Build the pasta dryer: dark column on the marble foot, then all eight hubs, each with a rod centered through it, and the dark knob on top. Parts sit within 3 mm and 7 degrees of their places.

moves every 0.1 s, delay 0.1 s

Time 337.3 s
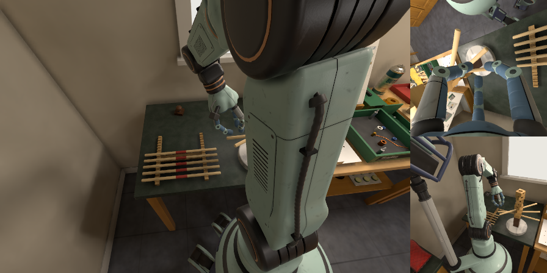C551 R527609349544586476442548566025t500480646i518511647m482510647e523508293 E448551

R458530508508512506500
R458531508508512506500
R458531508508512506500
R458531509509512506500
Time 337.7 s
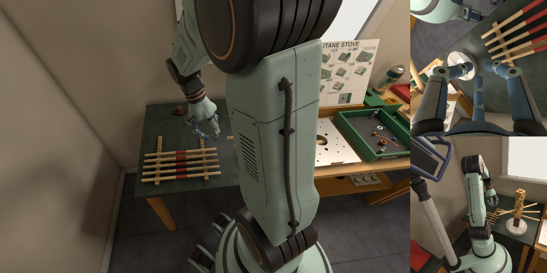C551 R509623353533592479452536580025t500480646i518511647m482510647e517512302 E448551

R458531509509511506500
R458530508509511505500
R457531508509512505500
R456532507509512504500
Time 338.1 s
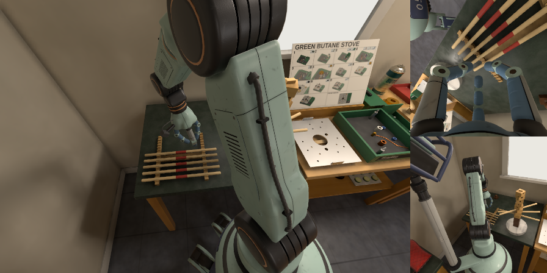C551 R490636356525596487464522591025t500480646i518511647m482510647e510517309 E448551

R457531508509512504500
R458530508510512503500
R462528507509511503500
R467524506507509502500
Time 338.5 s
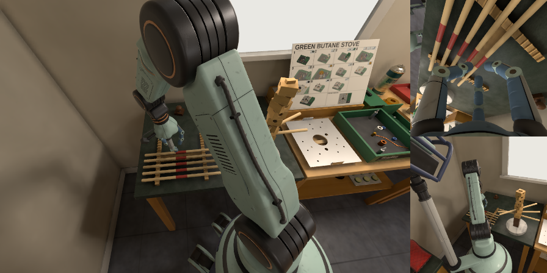C551 R471649360520598496480508598025t500480646i518511647m482510647e499525315 E448551

R476518504506506502500
R485511503504504501500
R494505501502502501500
hold
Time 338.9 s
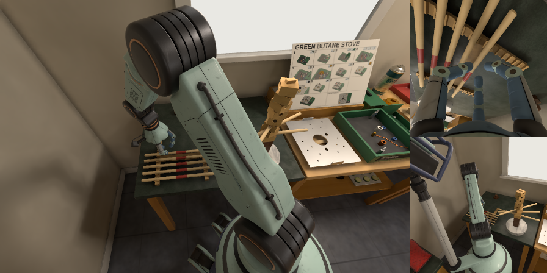C551 R462655362518598501489501599025t500480646i518511647m482510647e492531318 E448551

hold
hold
hold
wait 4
R500505501
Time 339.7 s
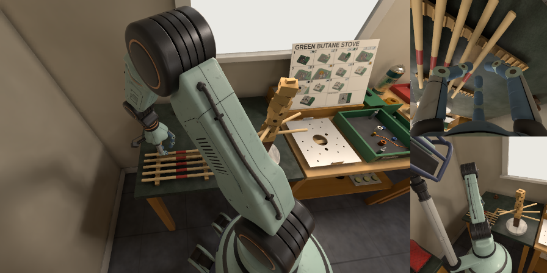C551 R462656361518598501489501599025t500480646i518511647m482510647e492531318 E448551

R500510501
R500512500
R500512500t500504501i497498500m504498500
R500511500t500504499i493496497m507496497
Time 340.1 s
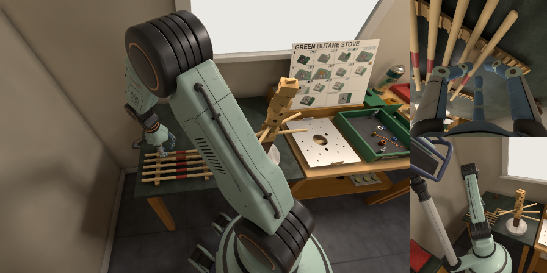C551 R462659362518598501489501599025t500480646i518511647m482510647e491533319 E448551

R500508500t500503500i497498499m503498499
Rt500505498i492495497m507496497
Rt500509496i490493495m510494495
Rt500511495i487492493m513492493
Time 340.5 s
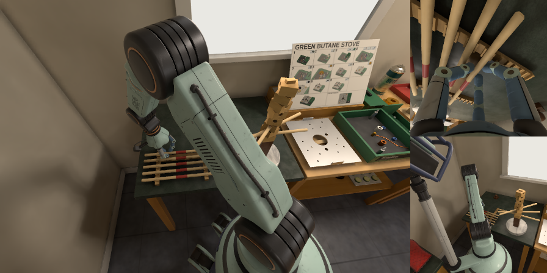C551 R462662362518598501489501599016t500483646i513508646m487508645e490535320 E448551

Rt500516491i485489489m515490490
Rt500518491i488489491m510491493
Ri489489492m514490491
Rt500518490i490488492m514490490
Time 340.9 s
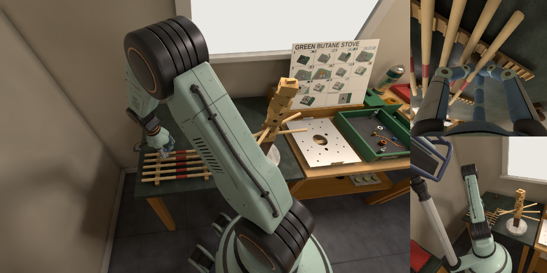C551 R462662362518598501489501599005t500485645i505506642m494506643e490534320 E448551

hold
hold
R500495500
R500489500i491487492
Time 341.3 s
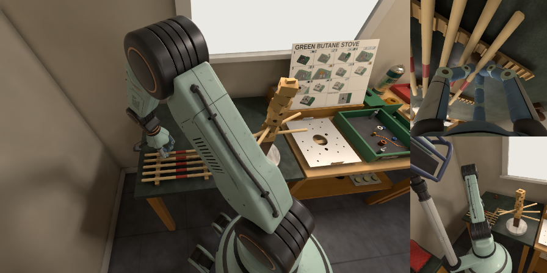C551 R462662362518598501489501599005t500485645i505506643m494506643e490534320 E448551

R500481500
R501476501500501500500t500516492i486489490
R506478503500503500500
R512482505499505500500
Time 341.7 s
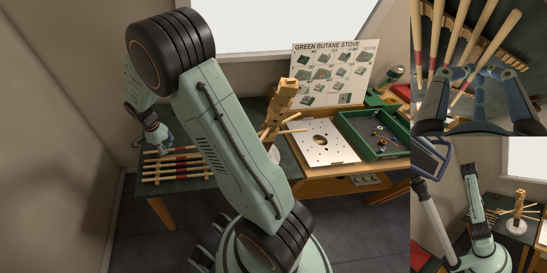C551 R462655362517598502489500599005t500485645i506506643m495506643e493530317 E448551

R521485509499509500500
R529487513499513499500
R533486515499515499500
R535486515499515500500
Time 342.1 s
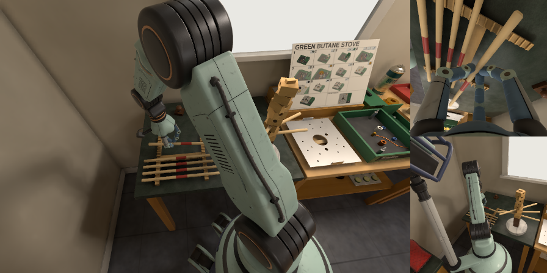C551 R471648365517598498503501600005t500485646i505506643m494506643e499526317 E448551

R531488514499514500500
R526491511499511499500
R518493508500508499500
R511496505500505500500
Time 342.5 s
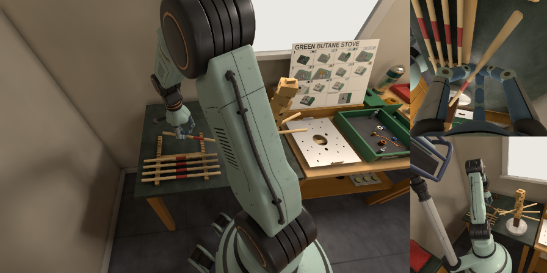C551 R484643371516598493523503597005t500485646i505506643m494506643e505524318 E448551

R505498502
R501499501500501499500
hold
R500500500
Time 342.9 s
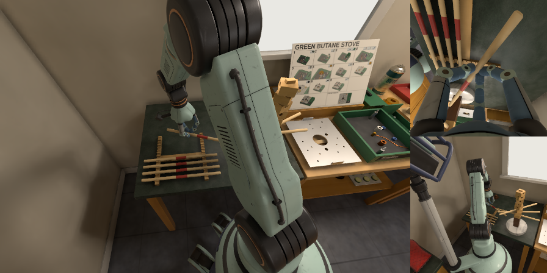C551 R487641372516598492528503596005t500485646i505506643m494506643e507523319 E448551

B501500500
B510499500
B523498500
B534498500
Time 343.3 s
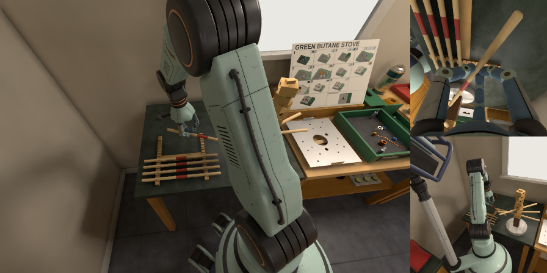C551 R487641373516598493528503596005t500485646i505506643m494506643e506523319 E448551

B534498500
B524499500
hold
hold
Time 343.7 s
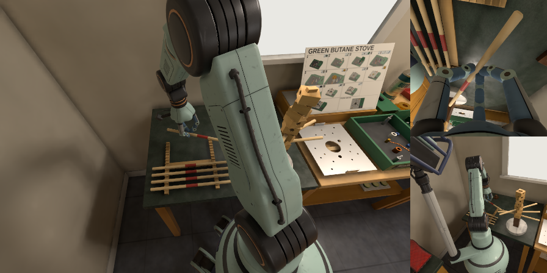C551 R488642372517598492528503596005t500485646i505506643m494506643e508523318 E448551

hold
hold
hold
hold
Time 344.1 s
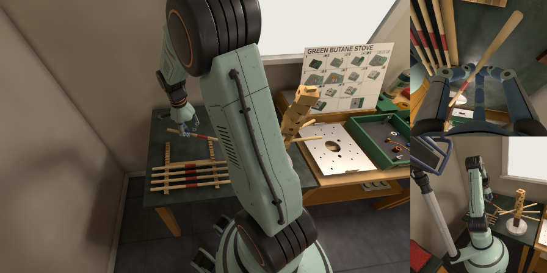C551 R487641372517598492528503596005t500485646i505506643m494506643e507523318 E448551

hold
R504496504500502500500
R510490509500504500500
R518482517499507500500
